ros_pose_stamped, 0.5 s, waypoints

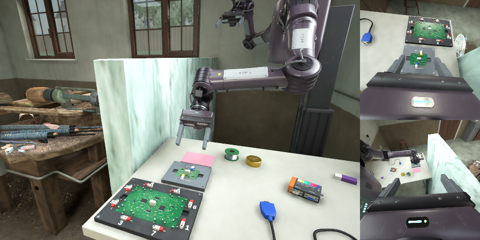R 353 -35 540, 15 86 -49, 99 -16 2, 110. L 383 554 102, 1 74 -67, 100 0 1, 79. Camera 230 1106 375, 31 -90 -32, -94 -33 0
right_pose: {position: {x: 0.3527, y: -0.0355, z: 0.5400}, orientation: {x: -0.655, y: -0.564, z: -0.390, w: 0.319}}
right_gripper: {position: 0.1100}
left_pose: {position: {x: 0.3825, y: 0.5538, z: 0.1019}, orientation: {x: -0.646, y: -0.645, z: -0.291, w: 0.285}}
left_gripper: {position: 0.0795}

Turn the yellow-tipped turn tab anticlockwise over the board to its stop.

right_pose: {position: {x: 0.3521, y: -0.0356, z: 0.5401}, orientation: {x: -0.654, y: -0.564, z: -0.390, w: 0.319}}
left_pose: {position: {x: 0.3821, y: 0.5438, z: 0.1170}, orientation: {x: -0.647, y: -0.645, z: -0.289, w: 0.286}}
left_gripper: {position: 0.1100}
